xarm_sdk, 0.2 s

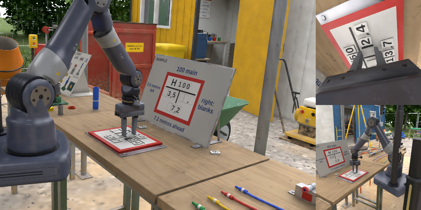R 424 195 41, 0 0 -100, -95 -30 0, 35. Base. Camera 70 -1060 486, 34 91 -24, 94 -34 6
arm.set_servo_cartesian([423.9, 194.8, 40.9, -180.0, 0.0, -72.5])
arm.set_gripper_position(268)
base.move(0.0, 0.0, 0.0)

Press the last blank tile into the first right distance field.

arm.set_servo_cartesian([423.7, 195.0, 34.3, -180.0, 0.0, -72.5])
arm.set_gripper_position(191)
